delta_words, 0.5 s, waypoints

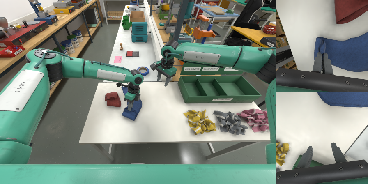R 154 456 484, 0 100 0, -64 0 77, 50. L -50 571 362, -18 92 -35, 40 40 82, 4. Base. Head 0 49. Camera 632, 0 75 66, 100 0 0

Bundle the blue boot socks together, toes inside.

R right 0 L right 10 down 28 away 19 tipnear 6 tipleft 3 open 2 B500500500
